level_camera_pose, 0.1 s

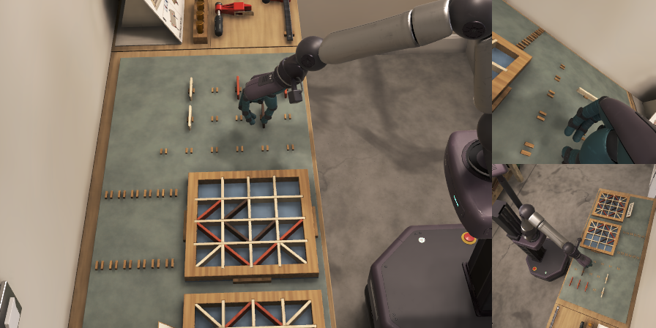R 9 1181 1134, -3 100 1, -99 -3 13, 13, tips 15 33 125, 24 60 125, 6 60 125, -10 40 66, -21 40 59. Base. Camera 1254, -1 77 64, 100 2 0
R502795534497600501401497513013t500500500i500500500m500500500r500500500l500500500 B500500500

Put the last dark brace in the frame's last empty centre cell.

R505796545496600500400496500012m500499500l499500499
